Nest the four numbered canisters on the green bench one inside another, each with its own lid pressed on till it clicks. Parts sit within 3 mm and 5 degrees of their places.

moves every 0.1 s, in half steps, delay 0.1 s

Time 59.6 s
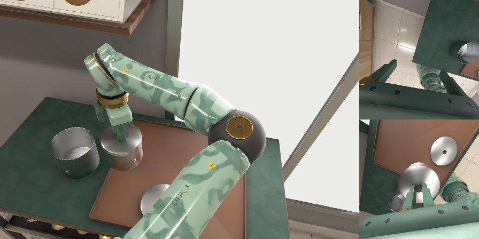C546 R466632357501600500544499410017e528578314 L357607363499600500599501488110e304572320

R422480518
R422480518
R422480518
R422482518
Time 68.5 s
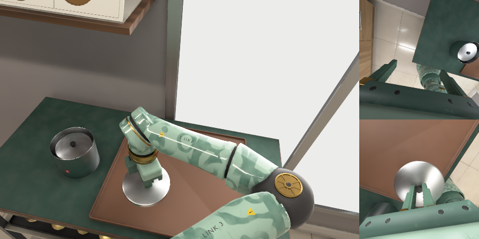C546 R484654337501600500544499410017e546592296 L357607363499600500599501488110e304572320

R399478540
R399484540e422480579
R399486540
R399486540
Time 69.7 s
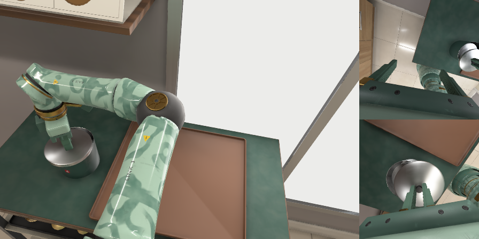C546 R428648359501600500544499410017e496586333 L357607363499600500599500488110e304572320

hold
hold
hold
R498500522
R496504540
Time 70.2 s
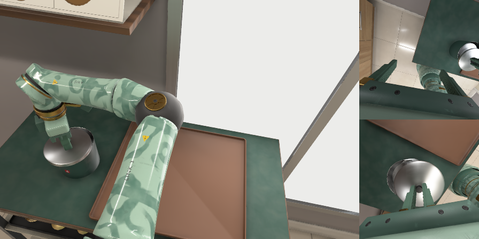C546 R428648360501600500544500410017e496586333 L357607363500600500599500488110e304572320

R495512539
R495518526
R499518512
R500518503
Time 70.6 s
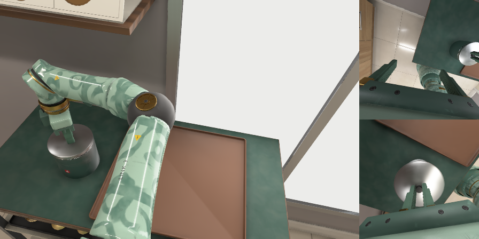C546 R427651367501600500544499410017e492588334 L357607363500600500599500488110e304572320

R500518500
R500518500
R500516500
R500520500
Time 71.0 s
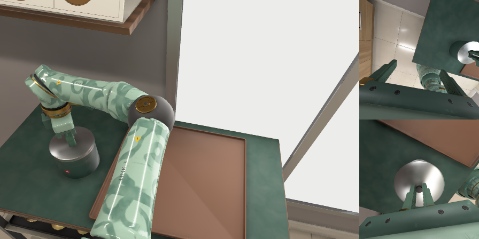C546 R427654368501600500544500410017e492590335 L357607363500600500599500488110e304572320

hold
hold
R500518500
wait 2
R500508500
R500500500
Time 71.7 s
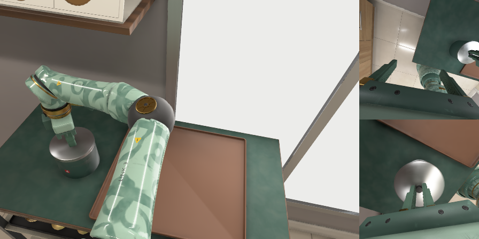C546 R427655367501600500544500410017e492590335 L357607363500600500599500488110e304572320

R500496500
hold
hold
hold
hold
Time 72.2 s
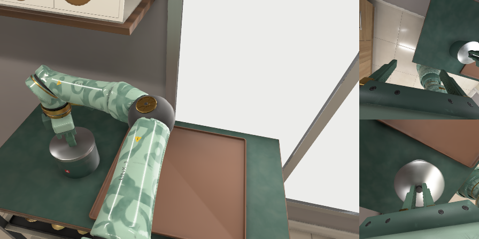C546 R427655368501600500545500410017e492590335 L357607363500600500599500488110e304572320

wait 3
R500498500500500500520
hold
R500500497
hold
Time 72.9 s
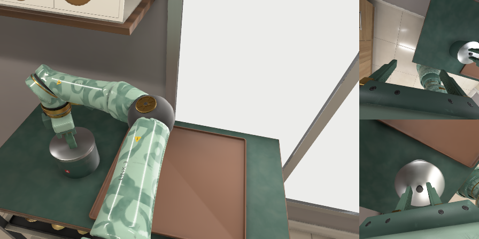C546 R427654368501600500545500410037e492590335 L357607363500600500599500488110e304572320

R500496497
R500474497
R498450493500500500540
R495432473500500500540
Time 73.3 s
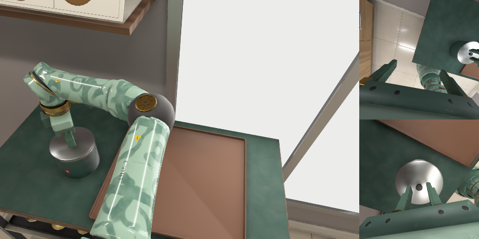C546 R427653367501600500545500410037e492589335 L357607363500600500599500488110e304572320

R491426450500500500540
R487436426500500500533
R484452414e510476490
R485468422
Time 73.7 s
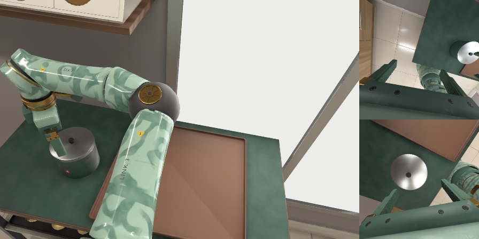C546 R425637356500600501544500410110e493580332 L357607363500600500599500488110e304572320

R489480440498500499500
R493490467
hold
R500500497
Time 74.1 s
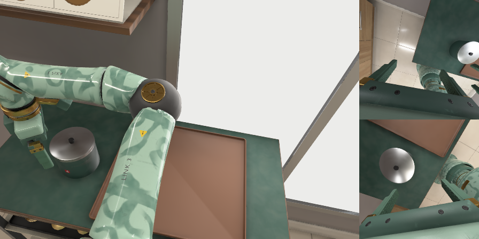C546 R423633346501600500544500410110e494577331 L357607363500600500599500488110e304572320

hold
hold
hold
hold
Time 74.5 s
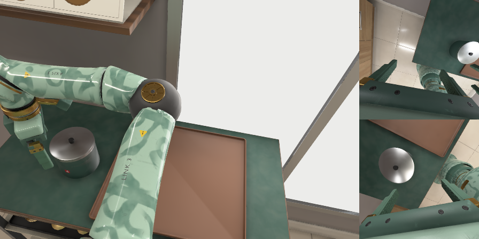C546 R423633346501600500544500410110e494577331 L357607363500600500599500488110e304572320

hold
hold
hold
hold
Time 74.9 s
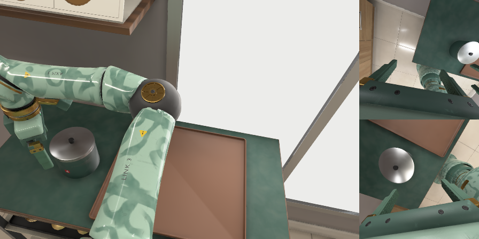C546 R423633346501600500544500410110e494577331 L357607363500600500599500488110e304572320

done
